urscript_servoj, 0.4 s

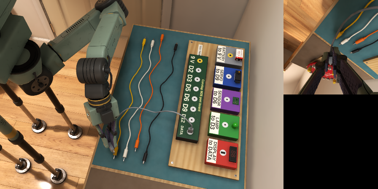R joints -57 98 56 136 69 79 141, 544 -165 959, 20 -44 -88, 74 65 -16, 8. Torso joints 568. Base. Camera 712 -429 1786, -11 47 -88, 98 21 -1
servoj([-0.9979, 1.7139, 0.9795, 2.3779, 1.1959, 1.3789, 2.4567])
rq_move(238)
set_torso([0.568])
set_base([0.000, 0.000, 0.0000])

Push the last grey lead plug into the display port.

servoj([-1.0841, 1.7809, 1.0026, 2.3534, 1.3371, 1.2351, 1.8711])
rq_move(255)
set_base([0.000, 0.000, -0.0001])
